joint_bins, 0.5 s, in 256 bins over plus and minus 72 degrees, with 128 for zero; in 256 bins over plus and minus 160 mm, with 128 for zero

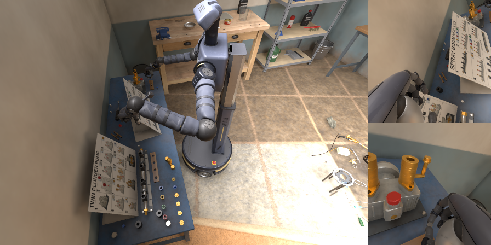R joints 21 40 -29 90 21 -52 60, 610 -308 853, 19 26 -95, 90 -42 7, 0, tips 18 35 106, 19 56 108, 7 44 66, -10 41 59, -21 41 53. L joints 111 99 -94 109 104 -71 -19, 419 459 1153, 0 0 -100, -88 48 0, 23, tips 17 -21 106, 16 -73 108, 6 -44 74, -10 -40 66, -21 -39 60. Torso joints 771. Base. Camera 44 1008 1860, 12 -62 -77, -99 -14 -4

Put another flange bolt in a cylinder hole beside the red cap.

147 93 131 116 77 73 176 1 129 131 127 129 125 126 128 128 126 128 128 127 128 128 127 128 128 128 128 128 128 128 61 128 128 128 128 128 128 128 128 128 128 128 128 128 128 128 128 128 128 128
